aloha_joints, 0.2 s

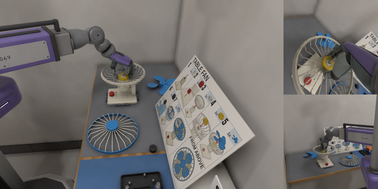R joints -54 87 34 -18 -55 30, 437 484 132, -1 -2 -100, 86 50 -1, 50, tips 15 14 122, 24 79 123, 6 80 123, -8 29 70, -17 31 62. Torso joints 709. Camera 717 -220 596, -21 77 -61, 96 27 1
[-0.947, 1.523, 0.034, -0.308, -0.959, 0.522, 0.54, 0.015, 0.014, 0.122, 0.024, 0.079, 0.123, 0.006, 0.080, 0.123, -0.008, 0.029, 0.070, -0.017, 0.031, 0.062, 0.709]

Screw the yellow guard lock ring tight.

[-0.845, 1.523, 0.031, 0.107, -0.888, -0.185, 0.54, 0.015, 0.015, 0.122, 0.024, 0.079, 0.123, 0.006, 0.080, 0.123, -0.008, 0.030, 0.074, -0.017, 0.032, 0.068, 0.709]
